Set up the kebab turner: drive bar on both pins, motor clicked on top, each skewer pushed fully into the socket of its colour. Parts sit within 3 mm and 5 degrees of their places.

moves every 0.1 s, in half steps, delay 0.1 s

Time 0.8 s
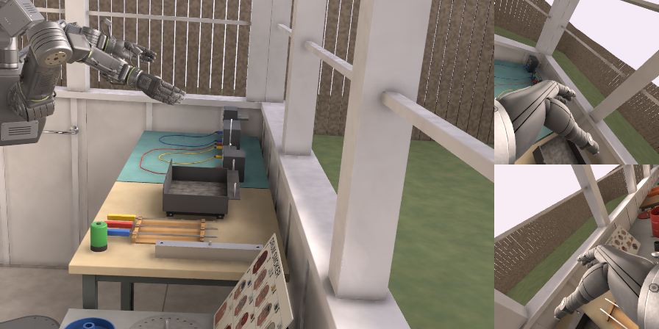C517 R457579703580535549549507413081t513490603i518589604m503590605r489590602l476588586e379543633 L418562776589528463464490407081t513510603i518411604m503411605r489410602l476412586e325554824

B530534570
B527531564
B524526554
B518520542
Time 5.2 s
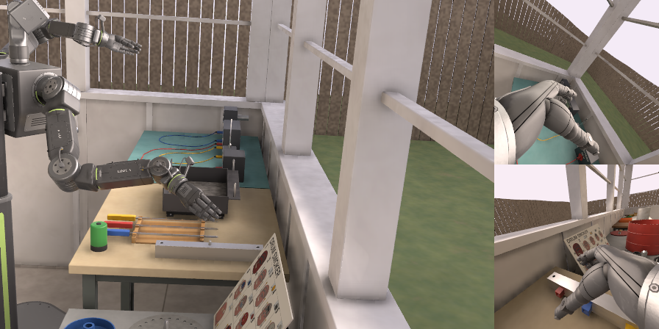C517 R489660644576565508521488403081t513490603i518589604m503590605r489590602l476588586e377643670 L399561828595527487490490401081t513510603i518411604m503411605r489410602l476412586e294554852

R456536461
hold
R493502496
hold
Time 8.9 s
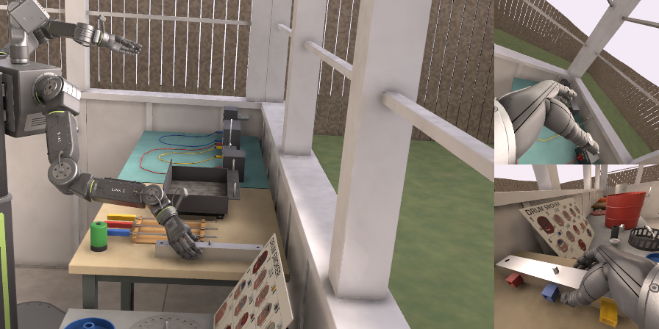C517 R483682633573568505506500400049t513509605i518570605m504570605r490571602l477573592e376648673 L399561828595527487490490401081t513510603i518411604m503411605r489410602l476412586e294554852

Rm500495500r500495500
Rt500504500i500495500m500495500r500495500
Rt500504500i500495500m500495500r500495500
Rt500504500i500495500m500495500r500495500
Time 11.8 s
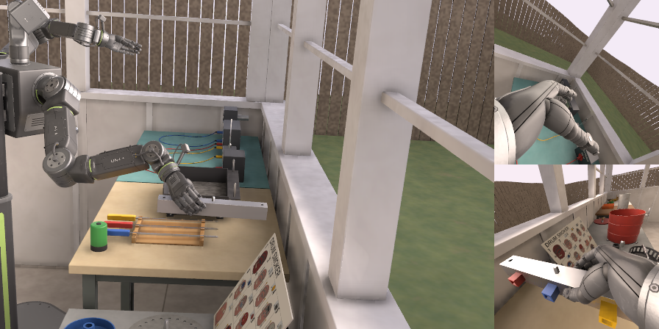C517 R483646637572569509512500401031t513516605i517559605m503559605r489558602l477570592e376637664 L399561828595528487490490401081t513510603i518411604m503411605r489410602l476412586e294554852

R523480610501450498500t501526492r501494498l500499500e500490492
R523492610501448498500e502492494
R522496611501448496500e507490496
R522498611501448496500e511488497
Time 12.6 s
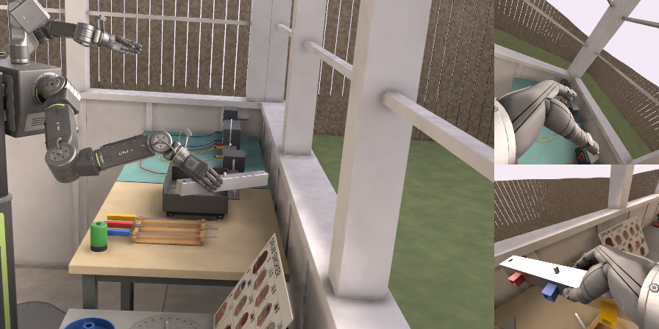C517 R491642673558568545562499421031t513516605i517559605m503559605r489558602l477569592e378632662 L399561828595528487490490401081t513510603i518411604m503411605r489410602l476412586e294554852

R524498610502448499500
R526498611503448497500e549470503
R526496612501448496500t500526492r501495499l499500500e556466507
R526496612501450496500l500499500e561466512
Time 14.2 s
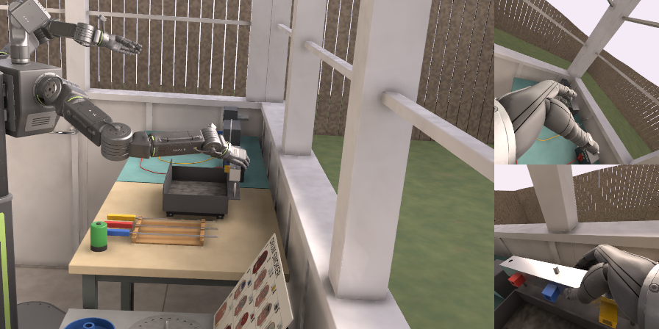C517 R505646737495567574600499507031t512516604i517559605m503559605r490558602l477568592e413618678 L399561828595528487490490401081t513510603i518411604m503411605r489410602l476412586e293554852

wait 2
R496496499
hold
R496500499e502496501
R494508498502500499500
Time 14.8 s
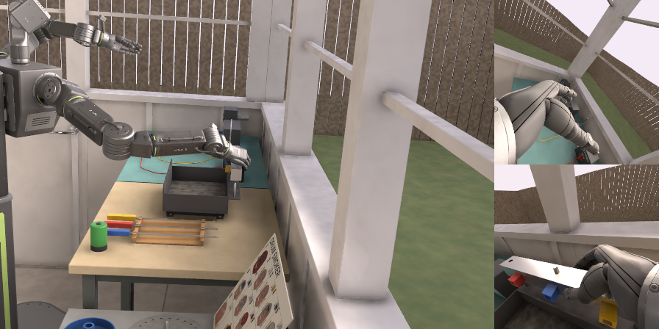C517 R506646738495567574600498509031t512516604i517559605m503559605r490558602l477568592e414618678 L399561828595528487490490401081t513510603i518411604m503411605r489410602l476412586e293554852

R494516498
R494518498
R494516498502500499500
R494516498
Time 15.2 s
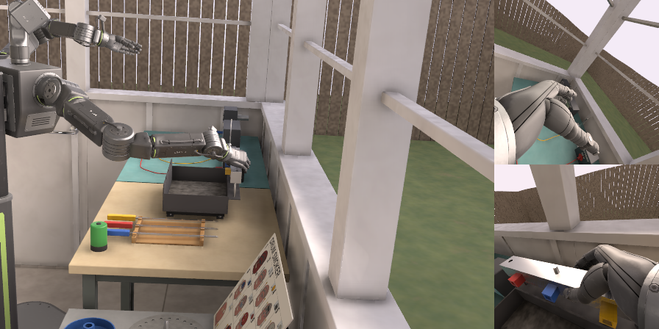C517 R506648738495566575600498509031t512516604i517559605m503559605r490558602l477568592e413619679 L399561828595528487490490401081t513510603i518411604m503411605r489410602l476412586e293554852

R494512498
hold
Ri501487496l499500500
hold
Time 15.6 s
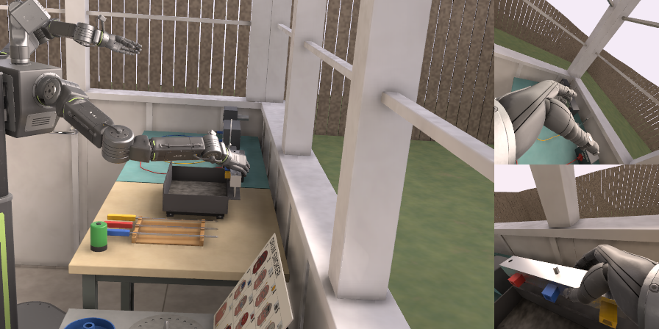C517 R506651737495566575600498509031t512516604i517559605m503559605r490558602l477568592e413620679 L399561828595528487490490401081t513510603i518411604m503411605r489410602l476412586e293554852

hold
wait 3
R494492498
hold
hold
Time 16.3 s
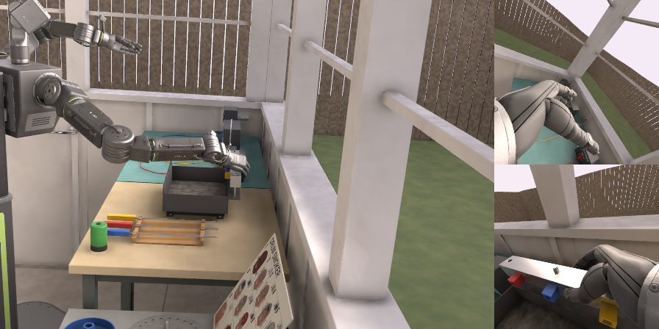C517 R505651737495566575600498509031t512516605i518559605m503559605r490558602l476568592e413620679 L399561828595528487490490401081t513510603i518411604m503411605r489410602l476412586e293554852

hold
R494512498
R494528498t501526492i500487497l501499500
R496542499
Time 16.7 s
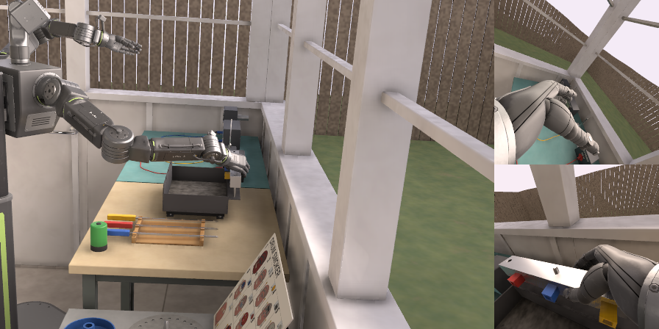C517 R505652737495566575600497509031t512516605i518559605m503559605r490559602l476568592e413621679 L399561828595528487490490401081t513510603i518411604m503411605r489410602l476412586e293554852

R496546499
R496540501
R496530501
R494516500
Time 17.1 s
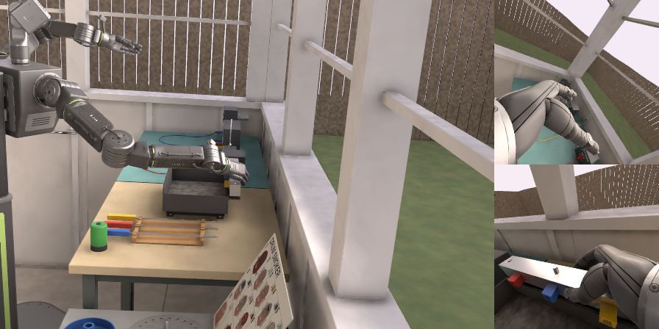C517 R505660737495566575600498509031t512516604i518559605m503559605r490559602l477567592e412625681 L399561828595528487490490401081t513510603i518411604m503411605r489410602l476412586e293554852

hold
hold
hold
hold
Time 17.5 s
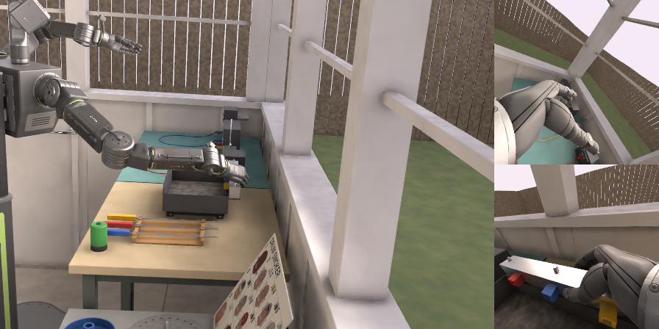C517 R505661737495566575600497509031t513516604i518559605m503559605r490558602l477567592e412626682 L399561828595527487490490401081t513510603i518411604m503411605r489410602l476412586e293554852

R496496499
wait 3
R496498499500500500500t501522494i499489497m501495499r500495498
Rt500510498i500495499m500498499r500498499
Rt500499500i500501500m500501500r500501500
Rl500501500
Rt500498500i500502500m500502500r500502500l500502500
Rt500498500i500502500m500502500r500502500
Rt500496500i500505500m500504500r500505500l500506500
Rt500494500i500508500m500508500r500510500l500508499
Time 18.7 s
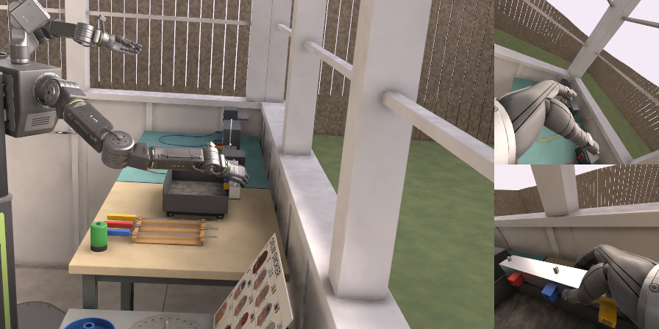C517 R505661737495566575600498509036t513513605i518562606m503562605r490561602l477569592e412626682 L399561828595527487490490401081t513510603i518411604m503411605r489410602l476412586e294554852

Rl501507499
Rt500497500m500505500l501504498
Rl501504498
Rt500501500l500503498
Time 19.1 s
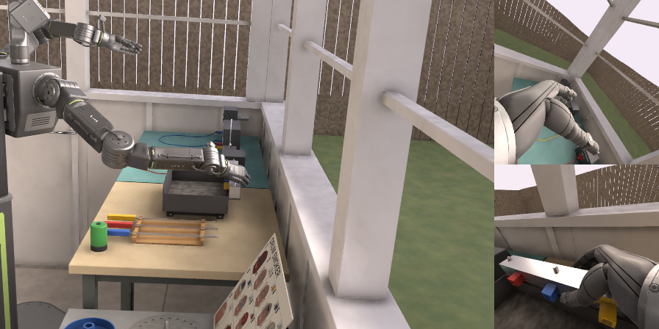C517 R505661737495566575600498509049t513508605i518570606m503569605r490570602l477578591e412626682 L399561828595528487490490401081t513510603i518411604m503411605r489410602l476412586e294554852

hold
Rl499504498
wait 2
R497478495t500499500i500501500m500501500l499504498
R497456487m500502500r500501500l498505498
R497428481i500501500l499504498
R490410483502498501500t500498500i500502500m500502500r500502500l499501500
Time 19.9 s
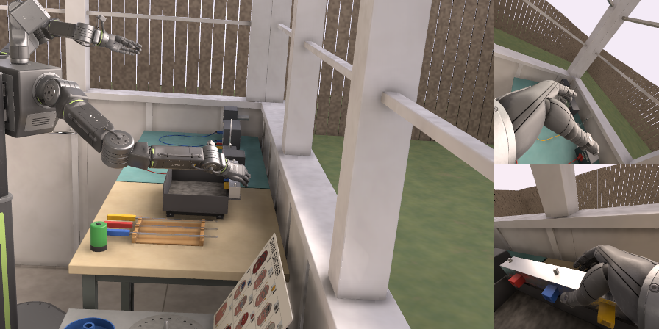C517 R505659737495566575600498509050t513508605i518570606m503571605r490571602l477579590e412625681 L399561828595528487490490401081t513510603i518411604m503411605r489410602l476412586e294554852

R464412505506492502500l500497501
R435424534510486503500t500498500i500502500m500502500r500502500
R409446561513480506500m500501500l500497501e469504469
R394460577515476506500t500498500i500502500m500502500r500502500
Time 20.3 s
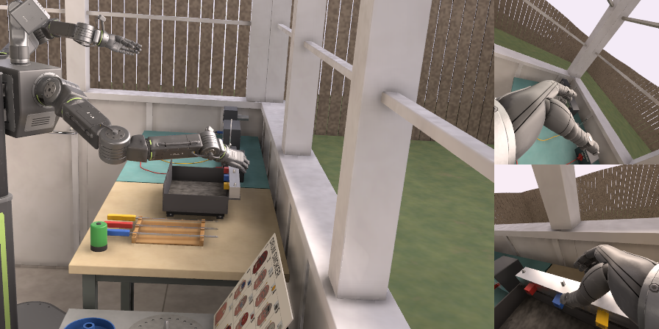C517 R501646737492565576599498512053t513507605i518572606m503573605r490573602l477578590e410621676 L399561828595527487490490401081t513510603i518411604m503411605r489410602l476412586e294554852

R389470584515476506500m500501500l500497501
R386474587516474509500t500498500m500502500r500502500l500499501
R385474589516474509500m500501500
R383476591516474509500t500498500i500502500m500502500l500501500e483516493
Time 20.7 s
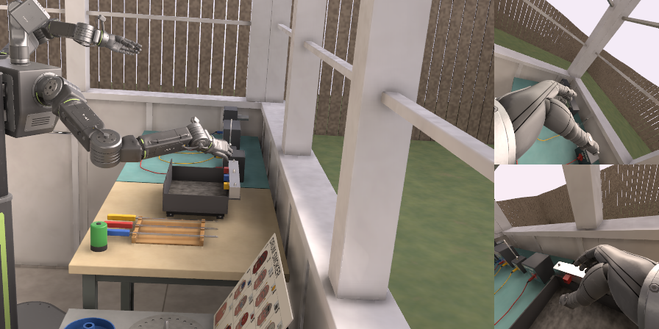C517 R484641749481558579597500524057t513505605i518574606m503574605r490575602l477576591e405623672 L399561828595528487490490401081t513510603i518411604m503411605r489410602l476412586e294554852

R383476591517474507500m500501500r500501500l500501500e486512496
R383476591517474507500t500498500m500502500r500502500l500502499e492508498
R385476591517474507500m500501500
R385476591516474509500t500498500i500501500m500501500
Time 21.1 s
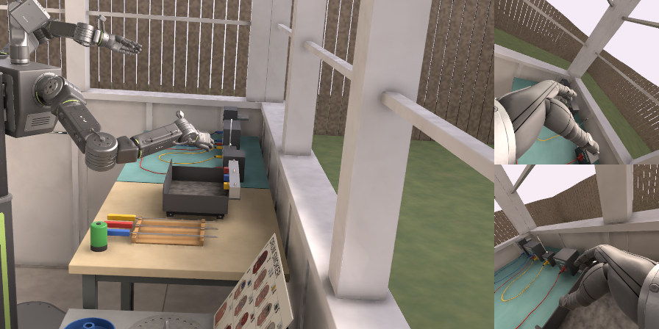C517 R466637764467551580593501537060t513503605i518576606m503576605r490576602l477577591e402625671 L399561828595528487490490401081t513510603i518411604m503411605r489410602l476412586e294554852

R385476591516472509500m500501500r500501500
R385476589516474509500i500502500r500501500l500504499
R393476583515476506500m500501500e523492516
R403480576513478506500t500499500m500501500r500501500
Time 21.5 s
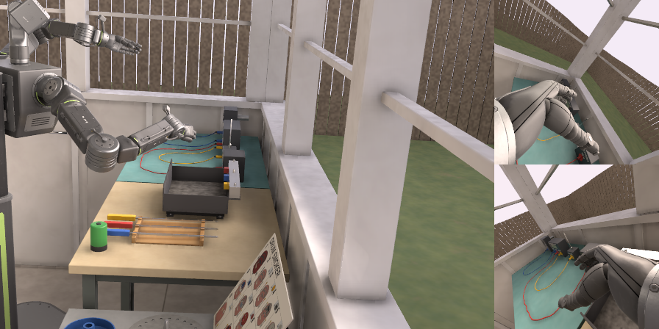C517 R448633778454542578587501550063t513502605i518577606m503577605r490577602l477576591e403626672 L399561828595528487490490401081t513510603i518411604m503411605r489410602l476412586e294554852

R419482563511482505500
R435486549509486505500
R459490530
R477494517504494501500
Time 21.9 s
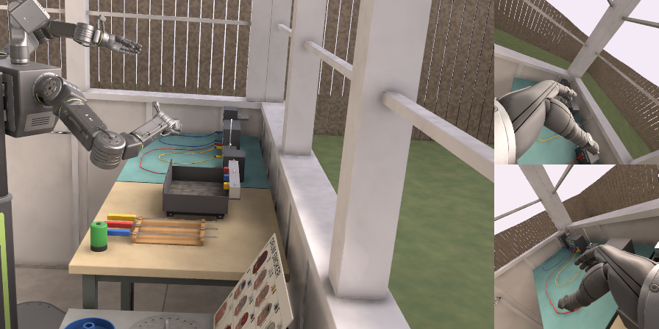C517 R434630789445536575581501559064t513501605i518578606m503578605r490578602l477579590e407624675 L399561828595528487490490401081t513510603i518411604m503411605r489410602l476412586e294554852

hold
hold
hold
hold
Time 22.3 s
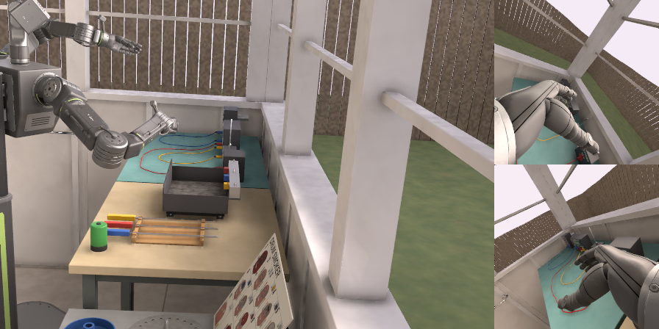C517 R431629791443534575579500561064t513501605i518578606m503578605r490578602l477579590e408624676 L399561828595528487490490401081t513510603i518411604m503411605r489410602l476412586e294554852

hold
hold
R498500499
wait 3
B500500499
B496498492
B488493478
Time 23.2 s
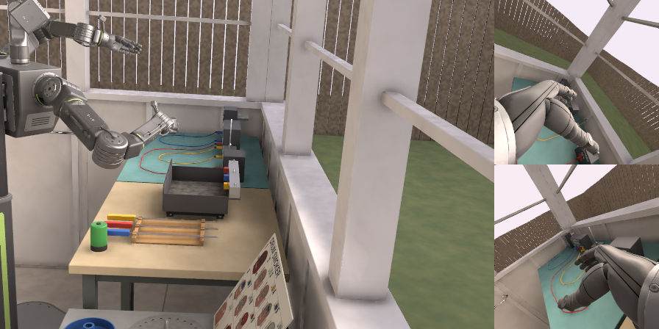C517 R431629791443534575580500561064t513501605i518578606m503578605r490578602l477579590e408625676 L399561828595528487489490401081t513510603i518411604m503411605r489410602l476412586e294554852

B479489462
B471486448
B465483437
B461481430
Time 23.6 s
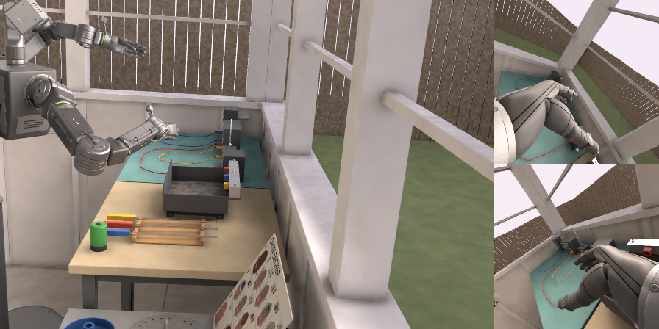C517 R434630765452534581586500551064t513501605i518578606m503578605r490578602l477579590e398625657 L406561805593527476477490403081t513510603i518411604m503411605r489410602l476412586e303554844

B460481428
B461482430
B464483435
B469485444
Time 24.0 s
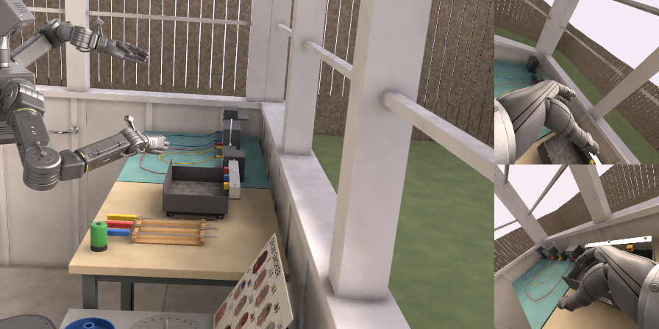C517 R431629719470534589595500532064t513501605i518578606m503578605r490578602l477579590e375625622 L412561764586528457458490410081t513510603i518411604m503411605r489410602l476412586e319554824

B477488457
B485493472
B494496487
B501494490
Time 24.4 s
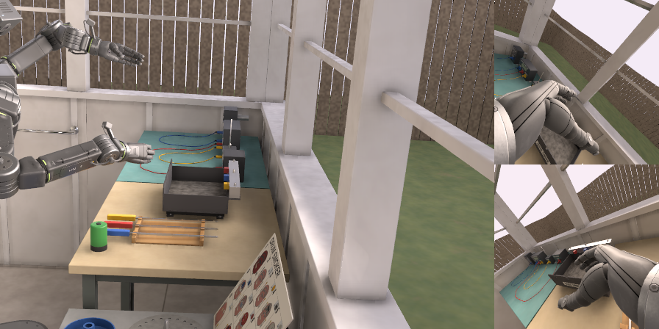C517 R425629695481534592598500520064t513501605i518578606m503578605r490578602l477579590e356624602 L412561741581528448448491415081t513510603i518411604m503411605r489410602l476412586e327554810

B506486479
B509476462
B511466447
B512458437
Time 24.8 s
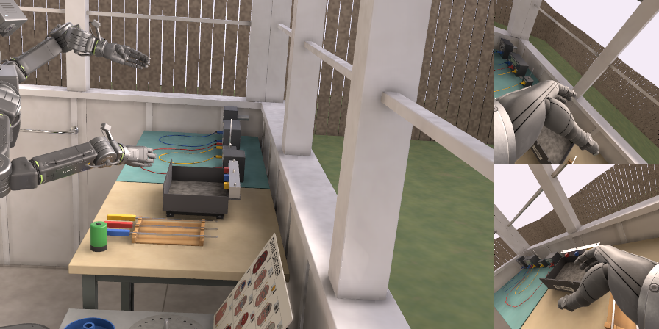C517 R429629682488535593599500513064t513501605i518578606m503578605r490578602l477579590e353624594 L420561730576527441441490420081t513510603i518411604m503410605r489410602l476412586e338554803

B513454431
B514453429
B513455430
B512459436
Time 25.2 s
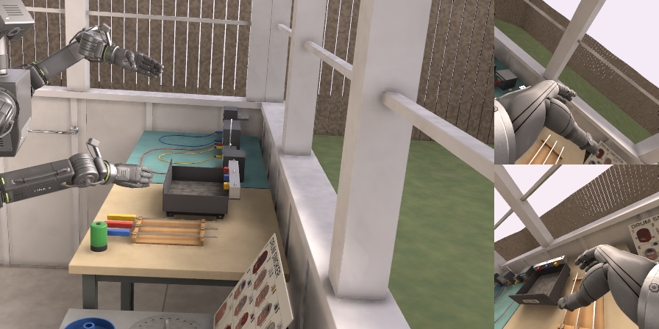C517 R435630636507534594600500492064t513501605i518578606m503578605r490578602l477579590e342625570 L435561685563528427426490433081t513510603i518411604m503410605r489410602l476412586e369554778

B510466446
B508475460
B505485475
hold
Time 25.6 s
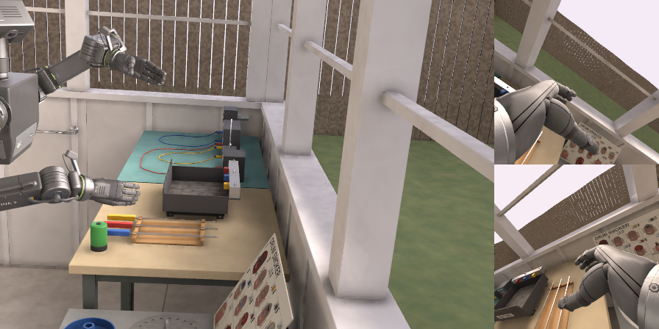C517 R432630606520534592598500478064t513501605i518578606m503578605r490578602l477579590e330624552 L440561654551528419417490444081t513510603i518411604m503411605r489410602l476412586e389554753

hold
hold
hold
hold
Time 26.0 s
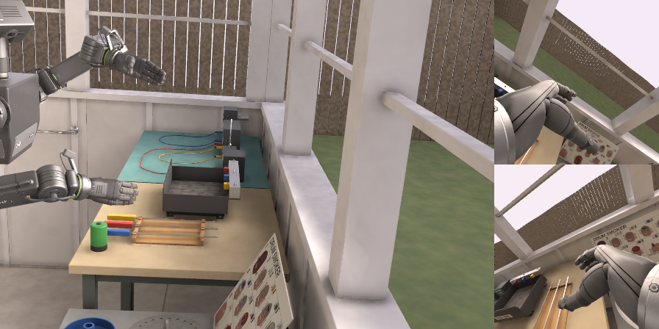C517 R432629606521535591597500478064t513501605i518578606m503578605r490578602l477579590e328624550 L439561655551527418417490445081t513510603i518411604m503410605r489410602l476412586e391554751

hold
hold
hold
hold
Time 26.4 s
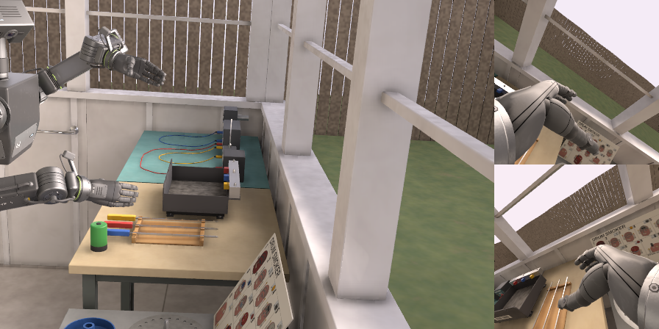C517 R432630605521534592597500477064t513501605i518578606m503578605r490578602l477579590e328625550 L440561653551528418417490445081t513510603i518411604m503410605r489410602l476412586e391554750

L496504501497500503500
L495522495492502514500e504506499
L492552485481506534500e510516501
L483586479464508559500e515530506
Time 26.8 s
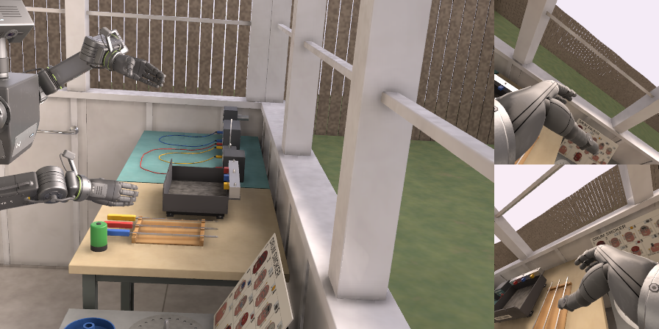C517 R432629605521534592597500477064t513501605i518578606m503578605r490578602l477579590e328625550 L439563653549528417417486446081t513510603i518411604m503411605r489410602l476412586e392554750

L470620471446508587500e520544510
L454646465430502616500e526558511
L430660461418492646500e527568514
R498498501 L408662457408478674500e529580514
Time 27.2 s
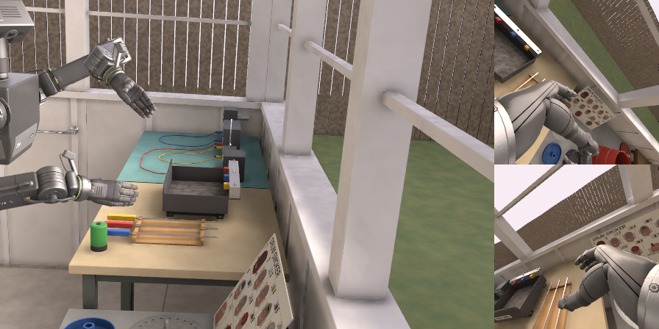C517 R432629605521534592597500477064t513501605i518578606m503578605r490578602l477579590e328625550 L434582647534521408436434461081t513510603i518411604m503410605r489410602l476412586e395560751

L392650457403460702500e527590515
L385628459404440727500e524600517
L391604465411422747500e519612522
L408580471423410765500e513618520
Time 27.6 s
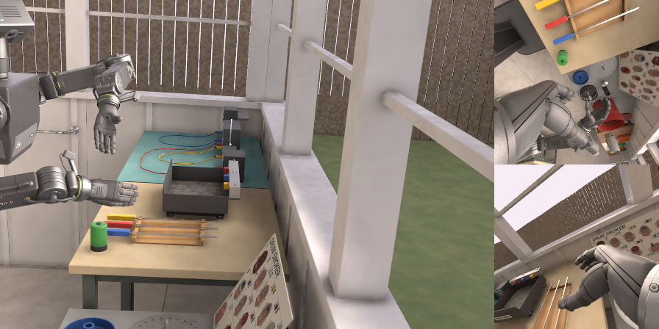C517 R432629605521534592597500477064t513501605i518578606m503578605r490578602l477579590e328625550 L418606640540509409540409508081t513510603i518411604m503410605r489410602l476412586e399573754

Re502502501 L437566479433402774500e507620519
L470562488445398777500
L501574498454396773500
L522592510463396763500
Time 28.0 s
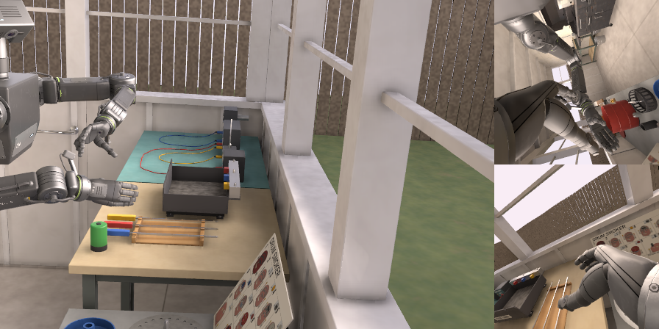C517 R432629605521534592597500477064t513501605i518578606m503578605r490578602l477579590e328625550 L409618637544549425571533563081t513510603i518411604m503410605r489410602l476412586e400590757

L533612523470396745500e479606515
L532630534478400722500e477590517
L522638541486406693500e476578512
L509634544492416661500e477566510
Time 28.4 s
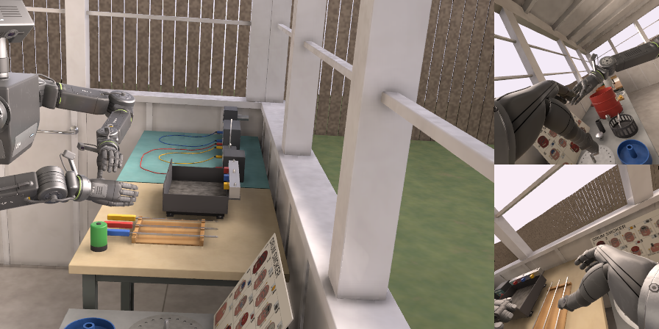C517 R432629605521534592597500477064t513501605i518578606m503578605r490578602l477579590e328625550 L412636640499568427450563559081t513510603i518411604m503410605r489410602l476412586e398608759

L499620543498428630500e480552507
L490596537501446596500e484536506
L491564527502464561500e491522502
L492534514502480532500
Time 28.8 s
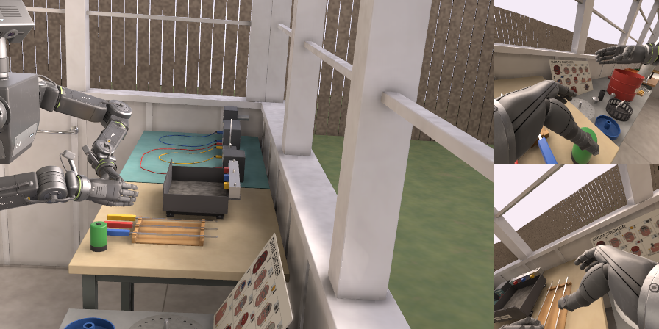C517 R432629605521534592597500477064t513501605i518578606m503578605r490578602l477579590e328625550 L412654646481558421405509529081t513510603i518411604m503410605r489410602l476412586e394617761

hold
hold
hold
hold
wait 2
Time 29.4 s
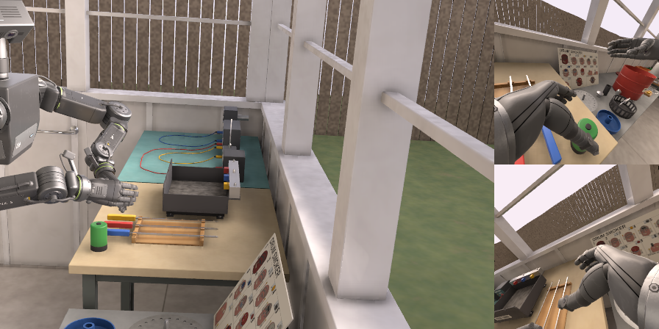C517 R432629605521534592597500477064t513501605i518578606m503578605r490578602l477579590e328625550 L412657647481557420403500523081t513510603i518411604m503410605r489410602l476412586e394619761

L497498503
hold
L497498505
L497498503
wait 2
L499498504t500497501i500501501m500501500r500502500l500501501
L500498506t500490503i500505502m500503501r500505500l500503502
L502500509t500496501i500504501m500505500
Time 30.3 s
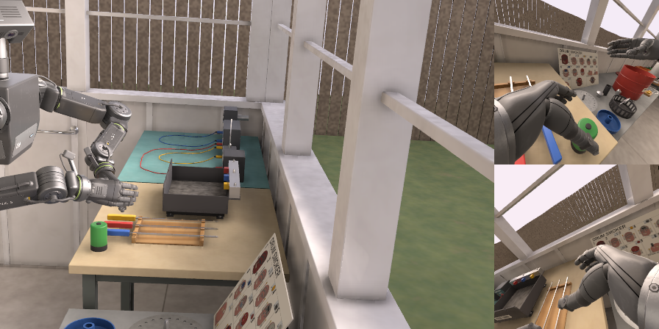C517 R432629605521534592597500477064t513501605i518578606m503578605r490578602l477579590e328625550 L411657647481557420403500523081t513510603i518411604m503411605r489410602l476412586e393619761

L502500509t500492502i500504501m500504500r500505500l500504502
L502502509500498500500t500501500i500499500m500500499r500502500l500501501
L502504507t500498500i500503500m500504500r500504500l500503501
L501510502t500497500m500502500
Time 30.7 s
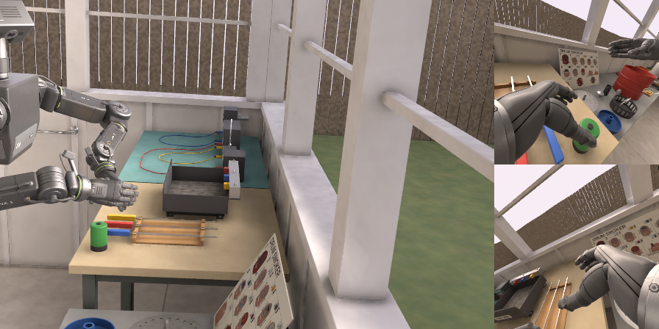C517 R432629605521534592597500477064t513501605i518578606m503578605r490578602l477579590e328625550 L412657648481557420403500523074t513502606i518416606m503415605r490416602l476416588e393619762

L499516498t500486502i500508502m500505501r500502500
L495530486t500500499i500501499m500502500
L492542475t500494500i500503500m500503500
L490554466t500508498i500495498m500501499
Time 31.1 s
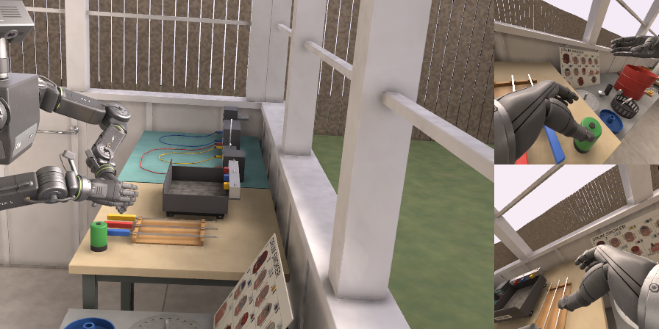C517 R432629605521534592597500477064t513501605i518578606m503578605r490578602l477579590e328625550 L412660648482557420403500522062t513495606i518421607m503419606r490419602l477421590e393621761

L488558461t500504499i500497499r500501500l500498499e494550459
L488556466t500498500i500502500m500502500e492548461
L490550468t500501499i500502500m500501500r500502500l499499500e493542465
L492542475t500498500i500502500m500502500r500501500e492536469
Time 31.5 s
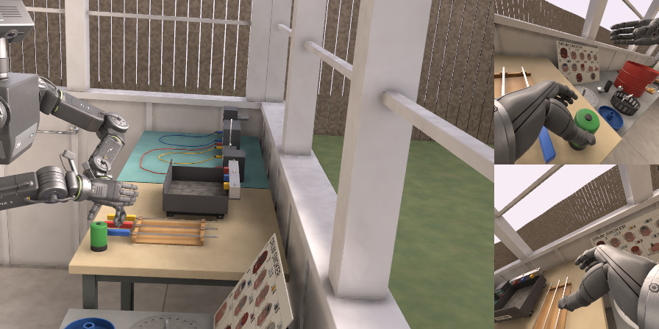C517 R432629605521534592597500477064t513501605i518578606m503578605r490578602l477579590e328625550 L411669642481557420403500523067t513500605i518419605m503420605r490419602l478421590e392629755

L493534480t500503499m500500501e493528473
L495522488m500499500e494518482
Lm500499500l500499500e498510491
Lt500501500
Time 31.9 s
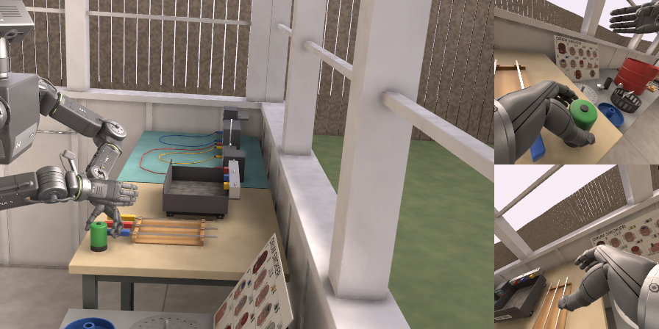C517 R432629605521534592597500477064t513501605i518578606m503578605r490578602l477579590e328625550 L410675638481557420403500522066t513500604i518421605m503421606r490420602l476420590e390634751

L498500501t500496500i500502500m500503500r500503500l501503501
Lt500494500i500505500m500505500r500505500l500505502
Lm500505500r500505500l500505501
Lt500495500i500505500m500505500r500505500l500505500
